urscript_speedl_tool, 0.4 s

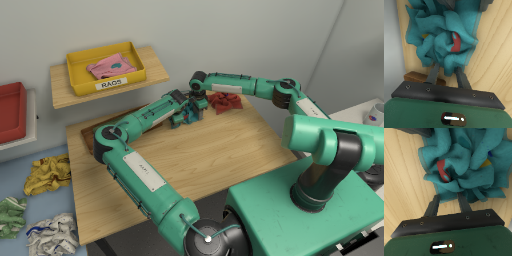R 34 905 906, 0 100 0, -43 0 90, 46. L -89 896 859, -15 93 35, 36 38 -85, 42. Base. Camera 921, 0 74 67, 100 -1 0

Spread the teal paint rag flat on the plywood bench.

speedl(in_tool([0.001, 0.000, 0.007, -0.02, 0.00, 0.00]), a=5) # right
rq_move(149) # right
speedl(in_tool([0.000, 0.000, 0.000, 0.00, 0.00, 0.00]), a=5) # left
rq_move(157) # left
set_base([0.000, 0.000, 0.000])
